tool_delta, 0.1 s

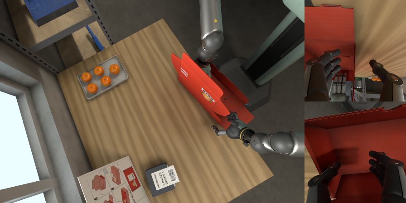R 159 878 394, -1 100 0, 57 1 -82, 70, tips 0 -45 145, 23 42 147, 0 42 147, -23 44 147. L 256 874 133, -34 82 47, -82 -1 -58, 73, tips 0 46 145, 23 -44 147, 0 -44 147, -23 -45 147. Base. Camera 1716, -10 96 28, 99 11 0

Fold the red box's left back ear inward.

R500502527500500500501t500499500i500500500m500500500r500498500 L499500501500500500502t500502500i500499500m500499500r500499500 B500500500
